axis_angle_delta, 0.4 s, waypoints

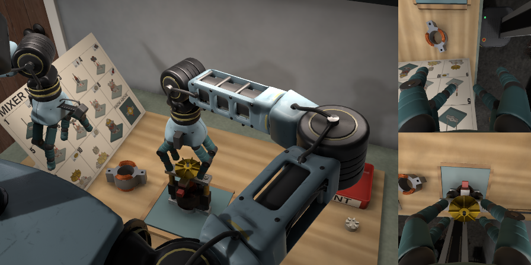R 454 -82 177, 0 0 -100, 0 -100 0, 55, tips 19 -36 131, 19 36 131, -19 36 131, -19 -36 131. L 392 194 211, 0 -1 -100, -100 6 0, 112, tips 19 64 132, 19 -71 129, -19 -24 131, -19 24 131. Base. Camera -116 -324 780, 72 27 -64, 34 -94 -1

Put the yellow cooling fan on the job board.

right position: 0.0 0.0 -0.1; gripper: 4.6; thumb: 0.0 0.5 0.0; index: 0.0 -0.5 0.0; middle: 0.0 -0.5 0.0; ring: 0.0 0.5 0.0
left position: 0.0 0.0 0.0; rotation: 0.98 0.20 0.08 0.1; thumb: 0.0 0.0 0.0; index: 0.0 0.0 0.0; middle: 0.0 0.0 0.1; ring: 0.0 0.0 0.0
base: 0.0 0.0 0.0
